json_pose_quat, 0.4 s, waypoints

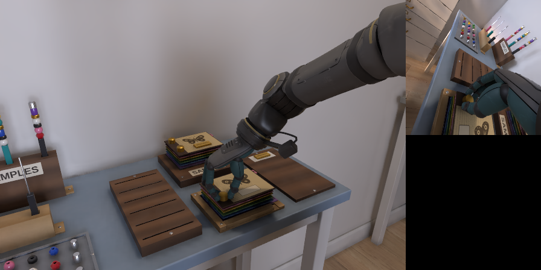R 494 -32 58, 0 0 -100, 55 83 0, 11, tips 13 27 104, 20 51 105, 5 50 105. Base. Camera 99 268 399, 77 -50 -40, -55 -84 -2
{"arm": {"position": [0.494, -0.032, 0.058], "rotation": [0.001, -0.287, -0.958, 0.001], "gripper": 0.011, "thumb": [0.013, 0.027, 0.104], "index": [0.020, 0.051, 0.105], "middle": [0.005, 0.050, 0.105]}, "base": [0.000, 0.000, 0.000]}

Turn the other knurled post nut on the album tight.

{"arm": {"position": [0.494, -0.033, 0.058], "rotation": [0.001, -0.650, -0.760, 0.003], "gripper": 0.000, "thumb": [0.014, 0.039, 0.101], "index": [0.019, 0.048, 0.104], "middle": [0.005, 0.045, 0.103]}}
